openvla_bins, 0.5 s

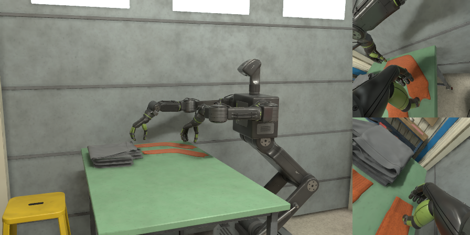R -233 131 2095, 0 99 15, -95 5 -32, 45, tips 15 17 125, 21 77 125, 4 77 125, -12 77 122, -28 79 109. L 90 139 2055, -1 99 16, 81 10 -58, 45, tips 15 -17 124, 21 -76 125, 4 -77 125, -13 -78 122, -28 -80 109. Base. Camera 1329, 0 -99 -16

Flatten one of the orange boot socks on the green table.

127 145 126 128 130 128 120 128 128 128 128 128 128 128 128 128 128 128 128 128 128 128 127 144 131 125 126 127 119 128 128 128 128 128 128 128 128 128 128 128 128 128 128 128 128 128 128
